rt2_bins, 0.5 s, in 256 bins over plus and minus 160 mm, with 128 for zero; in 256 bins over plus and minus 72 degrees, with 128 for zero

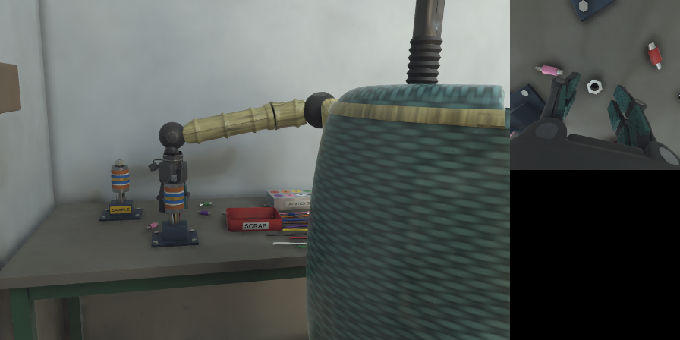R 822 -286 53, 0 0 -100, 0 -100 0, 60. Base. Camera -58 634 433, 52 -83 -20, -85 -53 3

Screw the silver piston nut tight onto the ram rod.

0 129 128 105 128 128 127 157 128 128 128
